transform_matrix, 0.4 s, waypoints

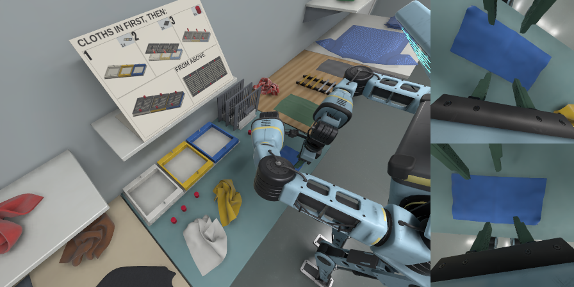R 406 25 76, 19 5 -98, 29 -96 0, 47. L 509 70 77, -21 -5 -98, -29 96 2, 47. Base. Camera 280 601 821, 50 -41 -76, -71 -69 -9
right matrix: 0.939 0.286 0.192 0.406 0.281 -0.958 0.052 0.025 0.198 0.005 -0.980 0.076; gripper: 0.047
left matrix: -0.934 -0.288 -0.213 0.509 -0.285 0.958 -0.046 0.070 0.217 0.018 -0.976 0.077; gripper: 0.047
base: 0.000 0.000 0.000

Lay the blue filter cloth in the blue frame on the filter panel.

right matrix: 0.976 -0.002 0.216 0.408 0.000 -1.000 -0.006 0.045 0.216 0.006 -0.976 0.058
left matrix: -0.971 -0.006 -0.237 0.503 -0.009 1.000 0.010 0.050 0.237 0.012 -0.971 0.059
